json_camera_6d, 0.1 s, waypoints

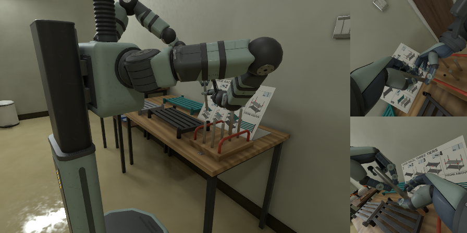R 155 -116 942, -64 -9 77, 77 -20 61, 29, tips 13 18 105, 20 59 105, 6 60 105, -9 35 54. L 142 -159 932, 15 95 29, -97 20 -12, 5, tips 13 -29 104, 21 -48 105, 6 -46 105, -8 -35 47. Base. Camera 1147, 1 -94 -33
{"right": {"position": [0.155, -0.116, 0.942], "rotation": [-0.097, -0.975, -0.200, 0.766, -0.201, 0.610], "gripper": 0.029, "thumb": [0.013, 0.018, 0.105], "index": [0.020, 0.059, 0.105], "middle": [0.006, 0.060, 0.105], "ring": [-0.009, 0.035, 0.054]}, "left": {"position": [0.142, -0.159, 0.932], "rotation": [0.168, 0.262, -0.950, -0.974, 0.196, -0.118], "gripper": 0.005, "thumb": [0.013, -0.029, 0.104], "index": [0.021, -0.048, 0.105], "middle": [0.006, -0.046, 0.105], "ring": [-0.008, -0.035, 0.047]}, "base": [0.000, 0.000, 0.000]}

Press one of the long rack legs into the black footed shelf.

{"right": {"position": [0.154, -0.116, 0.941], "rotation": [-0.102, -0.975, -0.195, 0.763, -0.203, 0.614], "gripper": 0.029, "thumb": [0.013, 0.019, 0.105], "index": [0.020, 0.059, 0.105], "middle": [0.006, 0.060, 0.105], "ring": [-0.008, 0.034, 0.055]}, "left": {"position": [0.141, -0.159, 0.932], "rotation": [0.168, 0.261, -0.950, -0.974, 0.196, -0.118], "gripper": 0.000, "thumb": [0.014, -0.038, 0.101], "index": [0.020, -0.044, 0.104], "middle": [0.005, -0.042, 0.103], "ring": [-0.008, -0.035, 0.047]}, "base": [0.000, 0.000, 0.000]}
